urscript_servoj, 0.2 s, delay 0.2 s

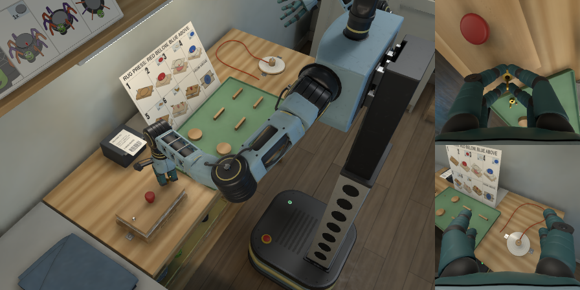R joints -17 31 45 131 81 -84 63, 417 -350 298, 69 46 -56, 52 -85 -5, 112, tips 19 -66 131, 19 66 131, -19 66 131, -19 -66 131. L joints 18 74 -34 97 -108 78 -12, 413 436 85, 0 0 -100, 88 -48 0, 0, tips 19 6 130, 19 -7 131, -19 -7 130, -19 7 131. Torso joints 769. Base. Camera -142 972 1141, 36 -54 -76, -83 -55 0
servoj([-0.2887, 0.5453, 0.7851, 2.2934, 1.4133, -1.4676, 1.0994]) # right
rq_move(0) # right
set_thumb([0.019, -0.066, 0.131]) # right
set_index([0.019, 0.066, 0.131]) # right
set_middle([-0.019, 0.066, 0.131]) # right
set_ring([-0.019, -0.066, 0.131]) # right
servoj([0.3204, 1.2876, -0.5914, 1.6997, -1.8766, 1.3590, -0.2099]) # left
rq_move(255) # left
set_thumb([0.019, 0.006, 0.130]) # left
set_index([0.019, -0.007, 0.131]) # left
set_middle([-0.019, -0.007, 0.130]) # left
set_ring([-0.019, 0.007, 0.131]) # left
set_torso([0.769])
set_base([0.000, 0.000, 0.0000])

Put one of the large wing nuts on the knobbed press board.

servoj([-0.2908, 0.5432, 0.7896, 2.2960, 1.4157, -1.4694, 1.0983]) # right
servoj([0.3401, 1.3093, -0.6142, 1.7142, -1.8595, 1.3546, -0.6520]) # left
set_thumb([0.019, -0.012, 0.120]) # left
set_index([0.019, 0.022, 0.111]) # left
set_middle([-0.019, 0.021, 0.112]) # left
set_ring([-0.019, -0.022, 0.112]) # left
set_base([0.000, 0.000, -0.0001])
